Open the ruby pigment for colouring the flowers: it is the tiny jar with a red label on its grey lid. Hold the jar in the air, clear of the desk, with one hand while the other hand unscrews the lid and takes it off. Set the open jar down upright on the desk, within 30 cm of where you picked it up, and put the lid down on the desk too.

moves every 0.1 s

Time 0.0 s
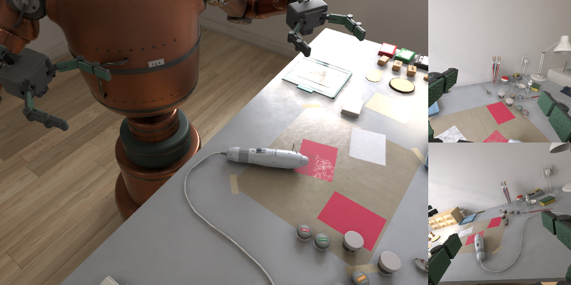C547 R434604376592516464462513409138e320653433 L574600426532507405406512469138e525637559

L500500500500500500460
L501503490500500500460
L503509475500500500460
L505516458500500500460
L505522447500500500460
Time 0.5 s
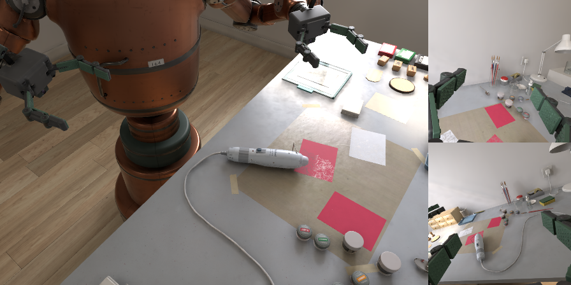C547 R434604376592516464462513409138e320653433 L575604416531506405406512469113e531641554

L503524442502500501460
L500523442505500503460
L498521446510499507460
L497520452514499510464
L495518457518498513500
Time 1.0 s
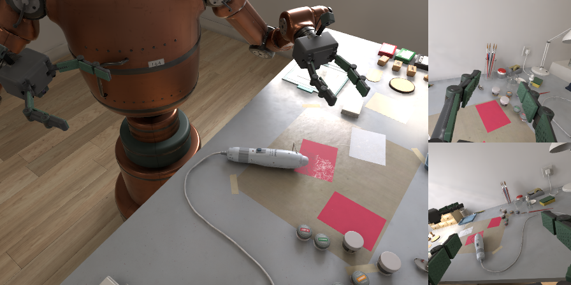C547 R434604376592516464462513409138e320653433 L575614393531519407405508470068e547655526

L493517460520498514500
L491517460521497514500
L489517461521497514500
L487516462520497513500
L484516463520497513500
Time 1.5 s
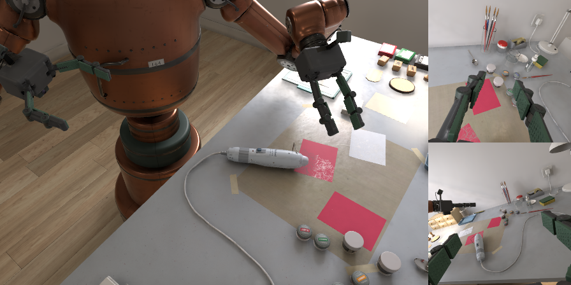C547 R434604376592516464462513409138e320653433 L570621376527551418406497467055e569648495

L483516463520496513500
L481516464521496512500e523466427
L480518465521495512500e522459435
L481520467520495512500e520454443
L483523468520494512500e516454449
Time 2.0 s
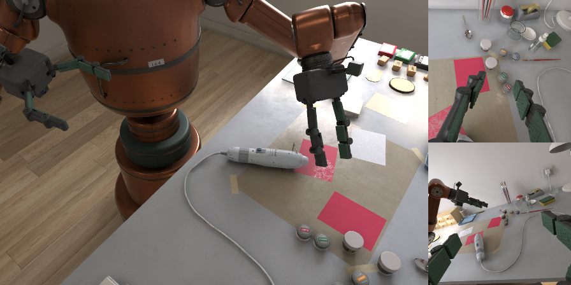C547 R434604376592516464462513409138e320653433 L562629360521577439409492459055e580632465

L484526469520495512500e509458451
L485529470520495511500e503463453
L486531473520494511500e498468455
L487534475520494511500e494472456
L489535476520494510500e489479457
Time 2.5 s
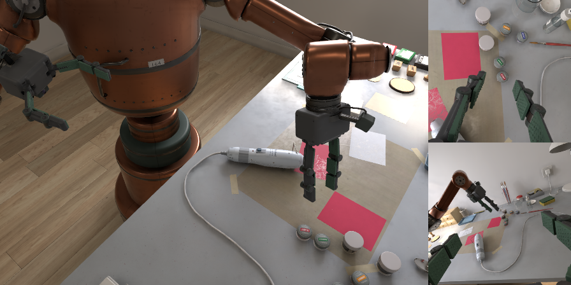C547 R434604376592516464462513409138e320653433 L557641349513593465415492449055e581616444

L490537478520494510500e484485457
L491538480520494509500e481489458
L493537483518494508500e478494461
L495533486516494506500
L497524491512496504500
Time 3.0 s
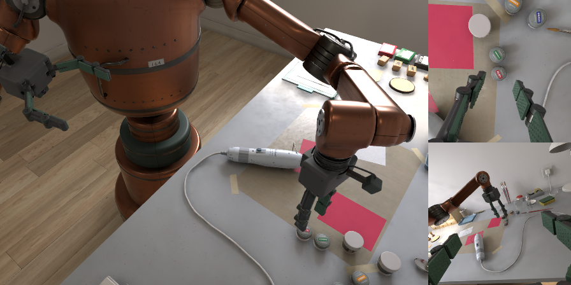C547 R434604376592516464462513409138e320653433 L553658340501600497421499439055e572611426

L498513496
L499505499502499501500
hold
hold
hold
L501508502
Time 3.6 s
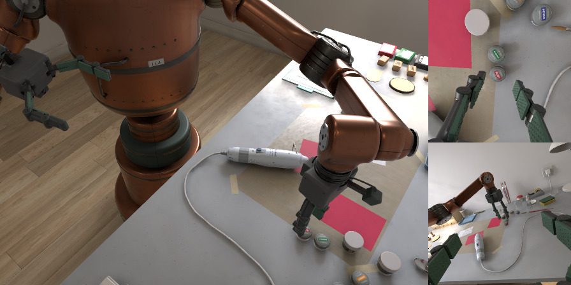C547 R434604376592516464462513409138e320653433 L553660339500600500422500437055e570612423

L501517503
L501524503
L501524502
L500520501
L500514501
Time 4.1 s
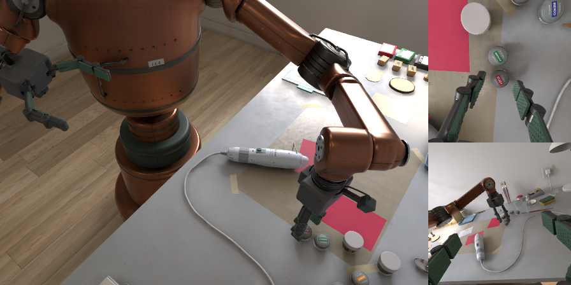C547 R434604376592516464462513409138e320653433 L554669340500600500422500437055e570615425

L500508500
hold
hold
L500500500500500500472
hold
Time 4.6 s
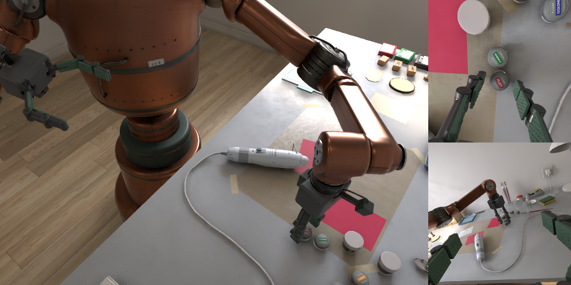C547 R434604376592516464462513409138e320653433 L554671340500600500422500438055e569616425

hold
hold
hold
hold
hold
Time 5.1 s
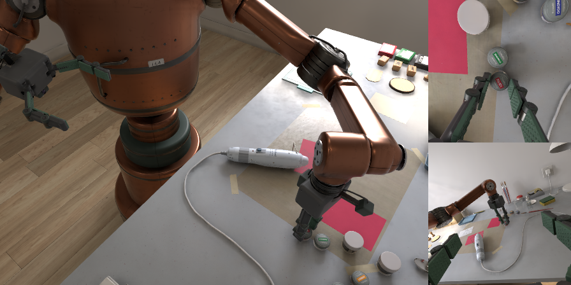C547 R434604376592516464462513409138e320653433 L554671340500600500422500438036e569616425

hold
R501501499500499500460 L499497501
R511508491499495499460 L499484501500501500500
R524516481499490499460 L499469500500504500500
R536524470498485498460 L498457500500511500500e508475496
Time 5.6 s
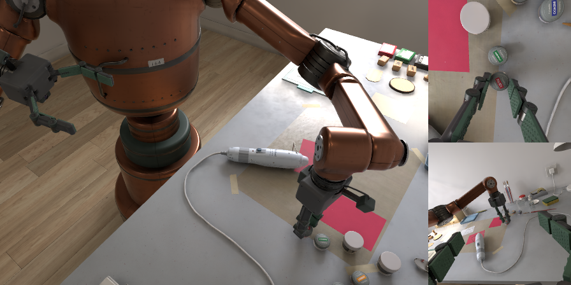C547 R437606374594515469467513407126e323655431 L553667341500600500421500439035e570614425

R543529465497482498460 L495453501500518500500e510465495
R546532462497480497460 L489453504500522500500e511459496
R548533462497480497460 L483454505500523500500e509459497
R549533463497480497460 L475457508500524500500e506464496
R550533465497481497464 L469462509501524501500e503467495
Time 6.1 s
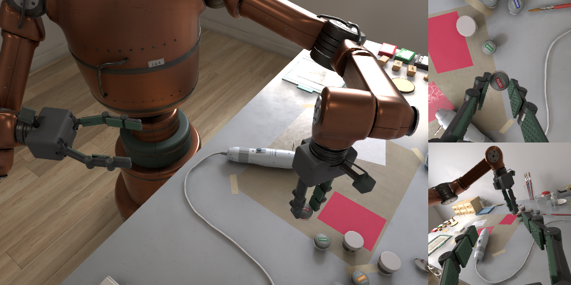C547 R455618359599511494493510401086e344660416 L549649341501600499408500461035e574599423

R552533467497481496500 L464467511501524501500e501468494
R553532469497481496500 L461472512501524501500e499473494
R555532473497481496500 L457476513501524501500e497478493
R556531477497482496500 L456481513501524501500e495480491
R555528485497483496500 L455484513500524501500e493485489
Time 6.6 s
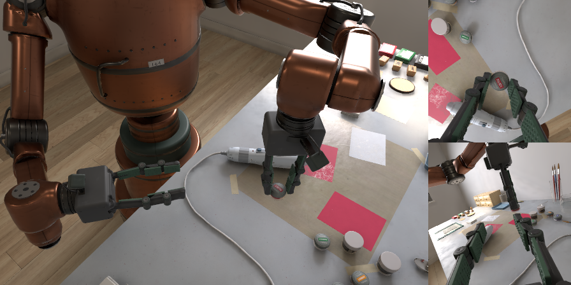C547 R477632345597504524524505403054e372654398 L533636346501600500400501497035e574587420

R551523493497485497500 L455487513500523501500e492485489
R544517501498488497500 L458489513500521501500e492485490
R535513506498491498500 L464492511500518500500e492488490
R522508506499494499500 L476495507500512500500
hold
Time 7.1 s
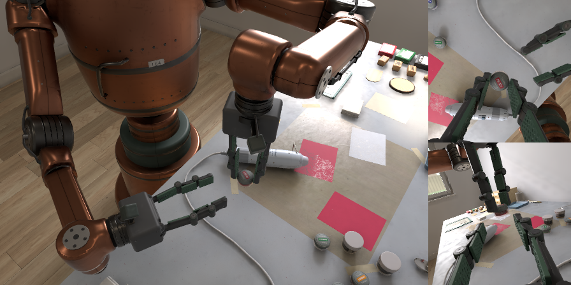C547 R498641344590499545545500410054e394644390 L515631352501600499404501529035e570582416

R503501501
hold
hold
hold
R503499502 L500500500500522500500
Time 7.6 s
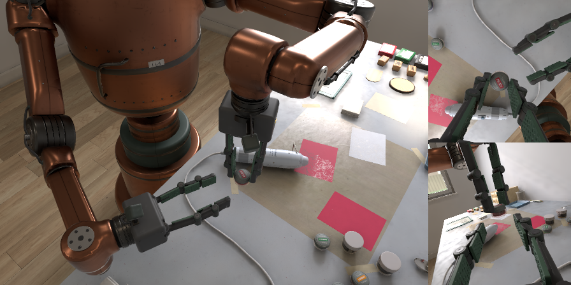C547 R498641344589500545545500411054e395643389 L514631352500600500405500531035e570582416

R507499504 L500499501500545500500
R511499506 L500499501500562500500
R513500506 L500499501500567500500
R513500507 L500500500500568500500
R513500507 L499500500500568500500
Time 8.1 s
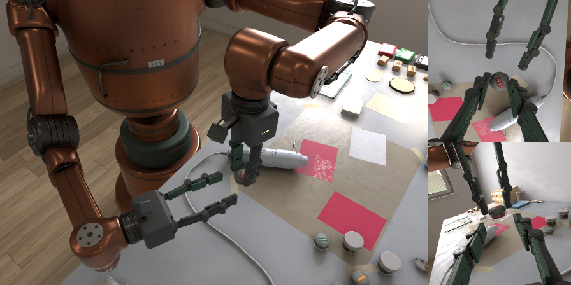C547 R502641346589500545545500411054e397643390 L514631352500600500448500585035e570582416

R512499507 L500500500500567500500
R511499506 L499499500500568500500
R510499505 L500499500500568500500
R510500505 L500499500500568500500
R509500505 L500500501500568500500
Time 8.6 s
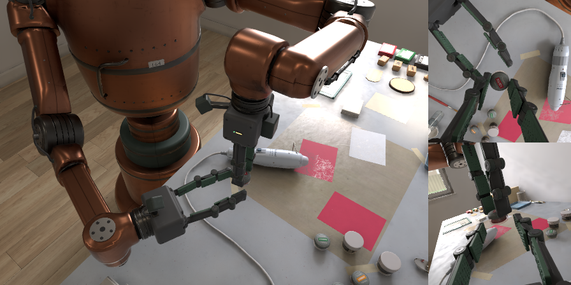C547 R508641349589500545545500411054e399644391 L514631352500600500553500585035e570582416

R508500505 L500500501500568500500
R507499504 L500500501500568500500
R506499503 L500499500500568500500
R505500503 L500499500500568500500
R504500503 L499499500500565500500
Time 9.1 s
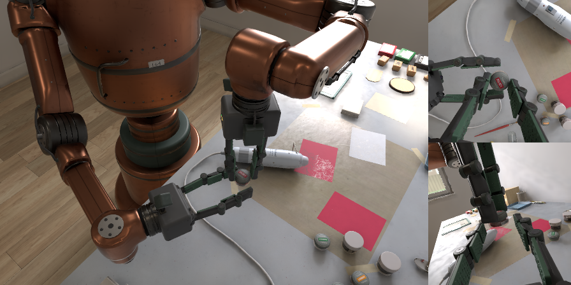C547 R510641350589500545545500411054e401644391 L514631352500600500600500510035e570581416

L499500501500546500500
hold
L500500500500508499500
R500500500500500500472
L500499500
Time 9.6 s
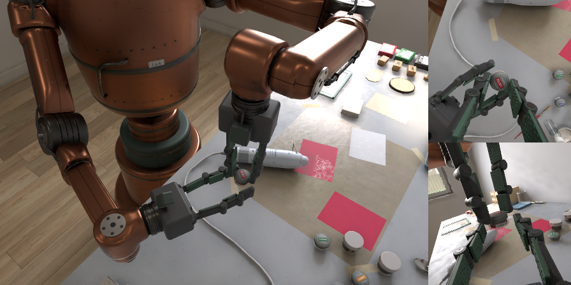C547 R511641351589500545545500411052e401644392 L514631352500600500592500460035e570581416

L499499500500500500500
hold
R500499501
hold
hold
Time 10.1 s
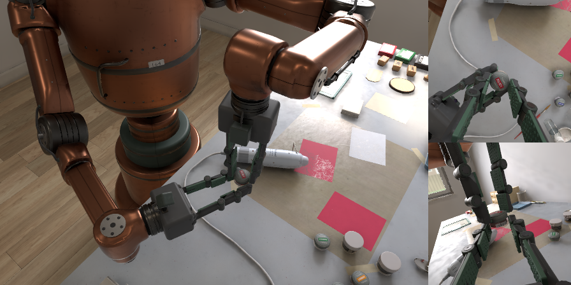C547 R511641351589500545545500411035e401644392 L514631352500600500592500460035e570581416

hold
L500500501500498500500
R500499501500502500500 L500500501500487500500
R500499501500503500500 L500500500500472500500
R500499500499506500500 L500499500500453500500
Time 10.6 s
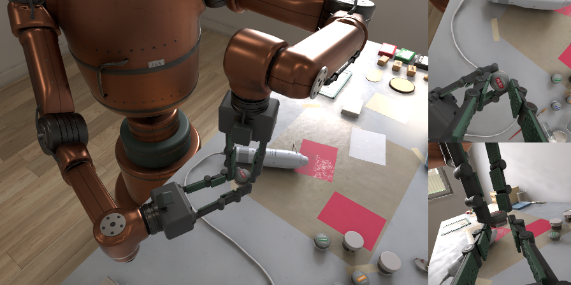C547 R511641351590500544544501410034e401644392 L514631352500600500596500472035e570581416

R500500500499507500500 L499500500500440500500
R500500501500508500500 L499500500499433500500
R500500501500508499500 L499500501500432500500
R500499501500508499500 L499499501500431500500
R500499501500507499500 L499499500500431500500
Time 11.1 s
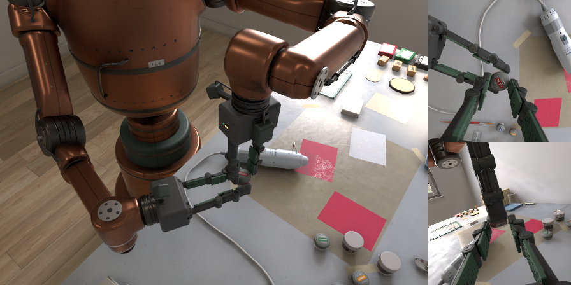C547 R511641351594500534534500406034e396651397 L514631352500600500579499561035e570581416

R500499501500507500500 L499499500499431500500
R500500501500507500500 L499499500499431500500
R500500501500507500500 L499500501499431500500
R500500501501507500500e496512515 L499500501500431500500
R500499501501508500500 L499499501500431500500
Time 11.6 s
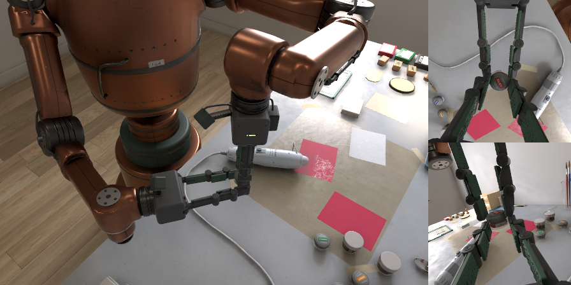C547 R511641351597501524524500403034e393656402 L514631352500600500489500599035e570582416

R500499501501508500500 L500499500500430500500
R500499501500508500500 L500499501499430500500
R500500500500507500500 L499500501499431499500
R500500500500507500500 L499500501499431499500
R500500500501507500500 L499499500500431499500
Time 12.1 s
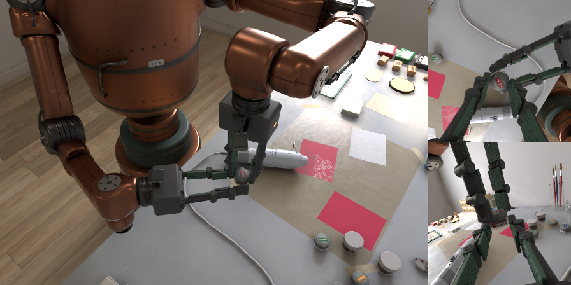C547 R511641352599500513513499401034e391661408 L514631352500600500409500542035e570582416

R500499500501507500500 L499499501500431500500
R500499500501507500500 L499499501500431500500
R501500501500508500500 L500500501500431500500
R501500501500508500500 L500500501500430500500
R500500501500508500500 L499500501500430499500
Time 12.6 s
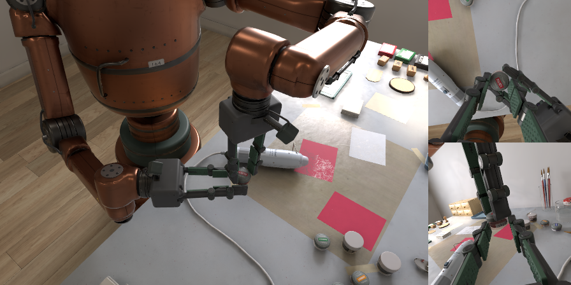C547 R511641352600500503503500400034e388664413 L514630352500600500412500453035e570582416

R500499500500507500500 L499499501500431499500
R500499500500507500500 L499499501500431500500
R500500500500507500500 L499500501500431500500
R501500501500507500500 L500500501500431500500
R500500501500507500500 L499500501501432500500
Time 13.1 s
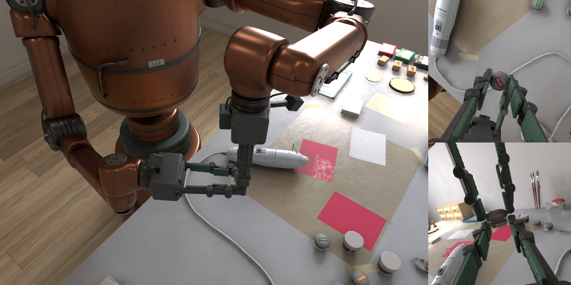C547 R511641352600500491491500400034e387667417 L514630352500600499505499400035e570582416

R500499501500507500500 L499500501501438500500
R500499501500506500500 L499499501500448500500
L500496501500467500500
L500493501
L500493501500495501500
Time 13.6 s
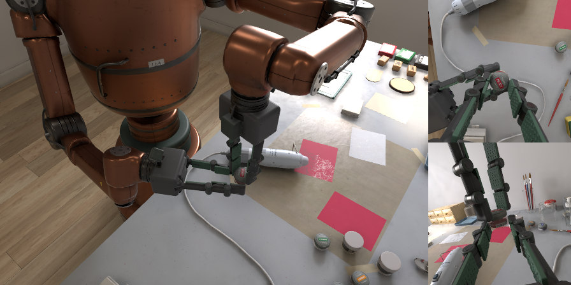C547 R511641352599500483483500401034e386668420 L514629352500600500566500425035e570582415

hold
L500498500
hold
hold
L507492502500505500500e503489504
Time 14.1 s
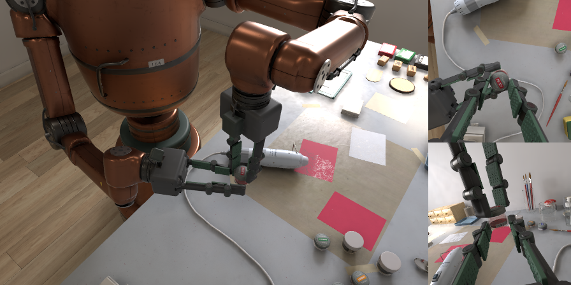C547 R511641352599500484484500401034e386668420 L514628352500600500567500426035e570581416

L515485505500511500500e508482510
L528485510500517500500e516480521
L539491514500520500500
L546498516500522500500
L549501516500522500500
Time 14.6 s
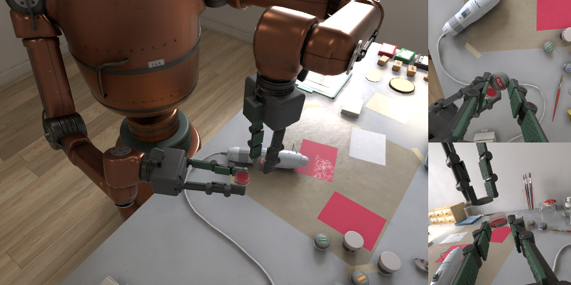C547 R511641352599500484484500401034e386669419 L526624356500600500548500412035e577575425

R500500500 L548506516501523500500
L545512515501523499500
L541522514500522499500
L536531512500522499500
L529538510500522500500
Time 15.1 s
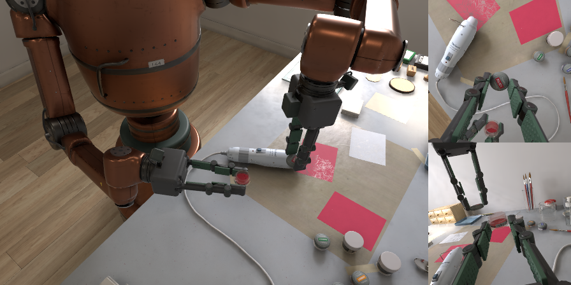C547 R511641352599500484484500401034e386668419 L545631362500600500516500401035e584576438

L522543508500523500500
L516547506500523500500
L511549504499523500500
L507550503499522500500
L505550502499522500500
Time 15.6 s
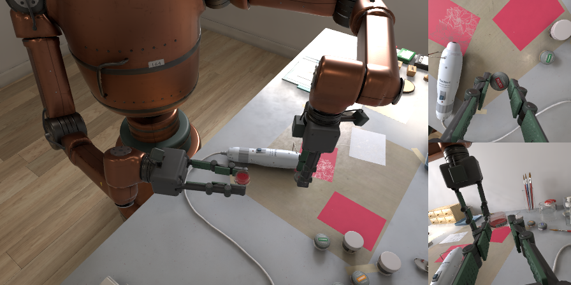C547 R511641352599500484484500401034e386668419 L552651364500600500482500402035e587583443

L503548501500521500500
L501545501500520500500
L500540501500517500500
L499534501499514500500
L500525500499509500500
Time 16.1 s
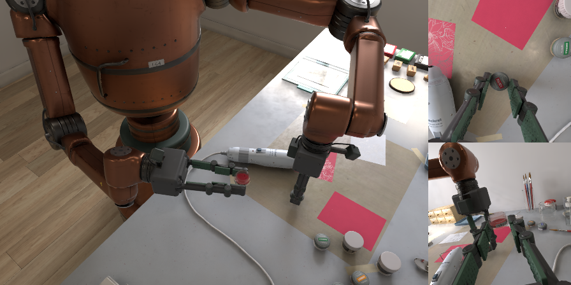C547 R511641352599500484484500401034e386668419 L553670364500600501456501410035e586591443

L499517500
L500509500
hold
hold
L500501501
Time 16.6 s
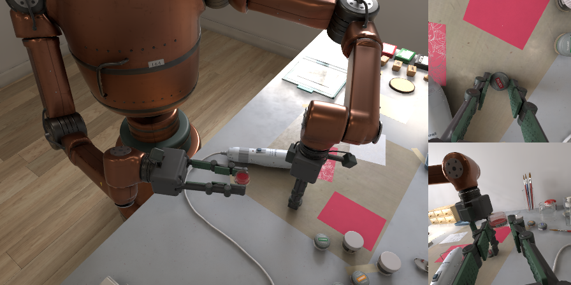C547 R511641352599500484484500401034e386668419 L553674364500600500452500412035e586593443

hold
hold
L500501501500500500519
hold
hold
hold
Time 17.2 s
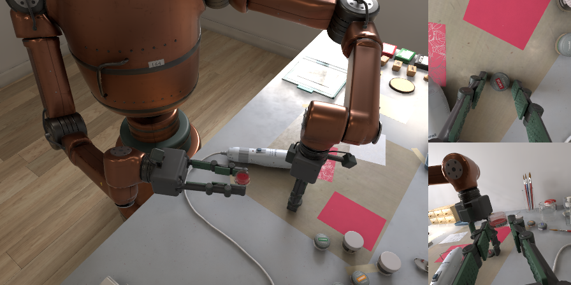C547 R511641352599500484484500401034e386669419 L553675365500600500452500412050e586593443

hold
hold
L500491500500503500500
L500476500500509500500
L500460499500515500500
L499450500500519500500
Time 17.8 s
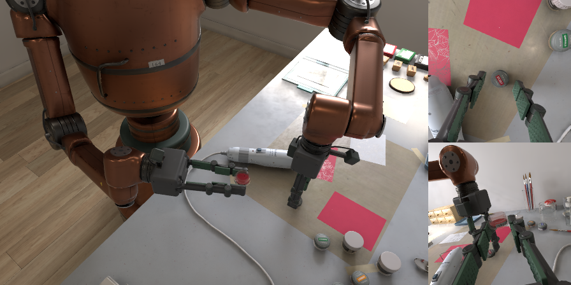C547 R511641352599500484484500401034e386669419 L553668364500600500445500417055e587590444

L499446500500522500500
L498444500500523500500
L496444499501524500500
L494444498501524500500
L489446497501523500500
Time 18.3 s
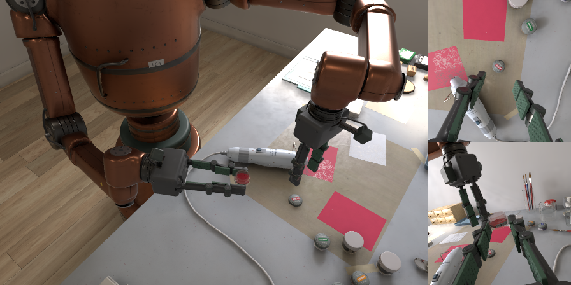C547 R511641352599500484484500401034e386669419 L552645364500600500420500440054e587581444

L484447495500523500500
L476452493500523500500
L469457490500524500500
L461467487500524500500
L454478485500523500500
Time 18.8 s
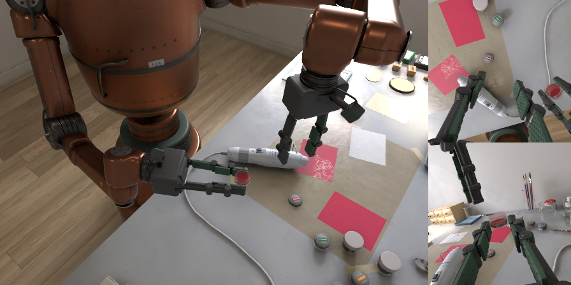C547 R511641352599500484484500401034e386669419 L544626361500600500405500468054e583575436

L449489484500523499500
L447496483500523500500
L449503483500523500500
L453511485500522500500
L462519488500518500500
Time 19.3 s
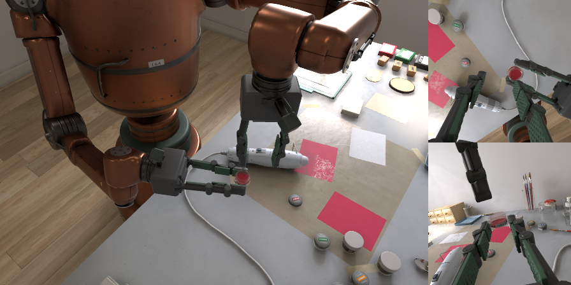C547 R511641352599500483483500401034e386669419 L522623354500600500400500502054e573577420

L476525493500512500500
L488526496
L496523500500503501500
L499516500
hold
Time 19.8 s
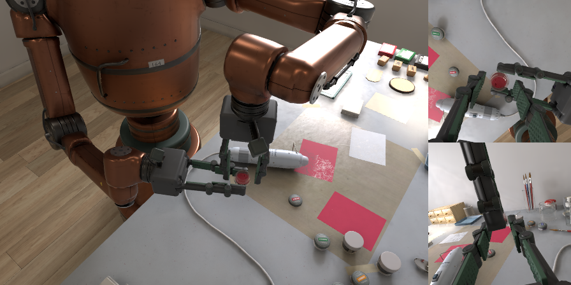C547 R511641352599500484484500401034e386669419 L514633352500600501401500517054e570582416

L500503500499500500500
hold
L500500501500500500476
L500499501500500500500
hold
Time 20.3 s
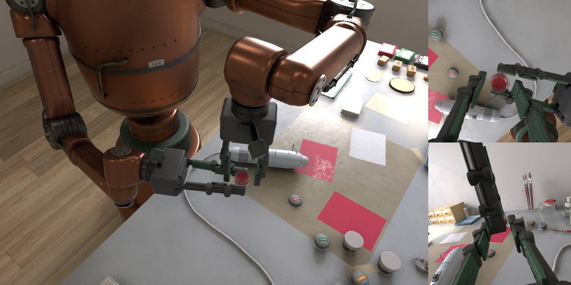C547 R511641352599500484484500401034e386668419 L514634352500600500401500517053e570583416

hold
hold
hold
hold
L499500500500500500493
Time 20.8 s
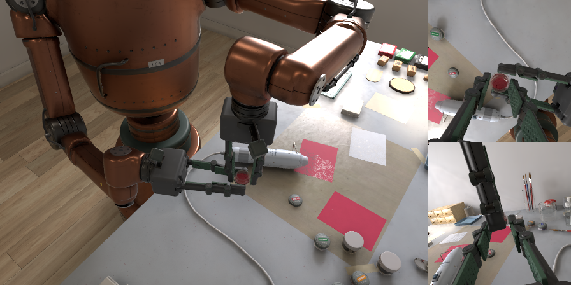C547 R511641352599500484484500401034e386669419 L514634352500600500401500517036e570583416

L499500500500500500504
hold
hold
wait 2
R500499500500500500519
hold
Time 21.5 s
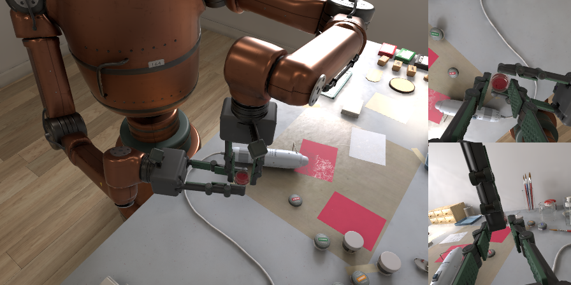C547 R511641352599500484484500401036e386669419 L514634352500600500401500517036e570583416

hold
hold
hold
hold
R492500502
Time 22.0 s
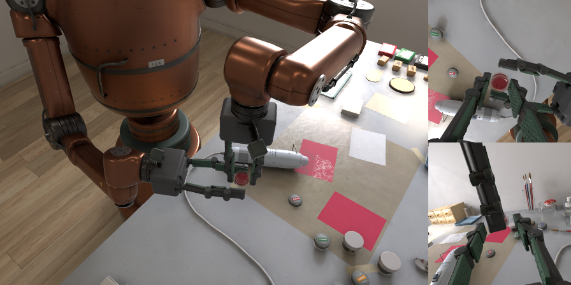C547 R511641352599500484484500401053e386668419 L514634352500600500401500517036e570583416

R477500504
R465499506500500503500 L504500499
R461496506501500508500 L511502496
R466491506502499514500 L522507491
R471487505503499519500e460474461 L531513488
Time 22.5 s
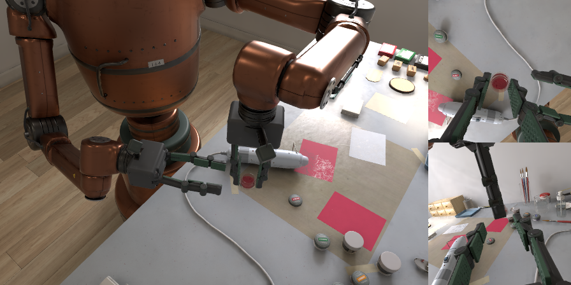C547 R498639355598511484483500401053e372668417 L518636350500600500401500517036e571583417

R474484504504499521500e467468456 L538520485
R475483504504500522500 L541527485
R475483503504500522500 L540535485
R476483503503500522500 L535542487
R476483503503500522500 L527546490
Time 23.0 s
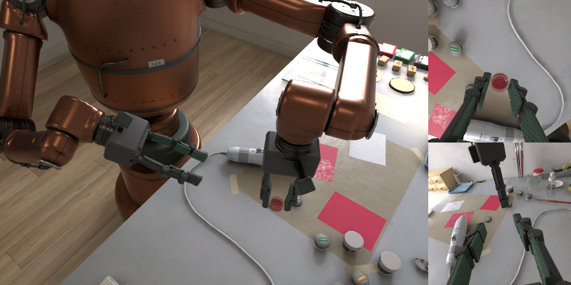C547 R487632356590541485483500401054e361653399 L535649343499600501401499517036e574587420

R477484504503500521500 L519548493
R481487503503500517500 L512546496
R489492502 L506542498
L503536499
R499499501 L500531500
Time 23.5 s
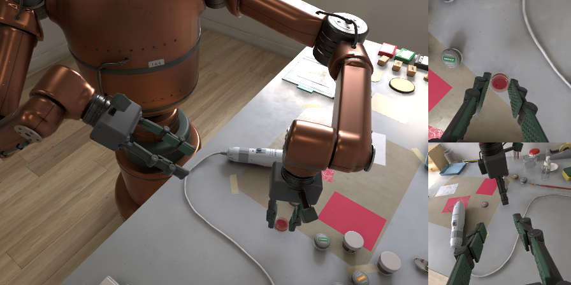C547 R481628357581557486483500401053e359640387 L539666342500600500401500517036e573596421

L500524501
L500519501
L500512500
hold
hold
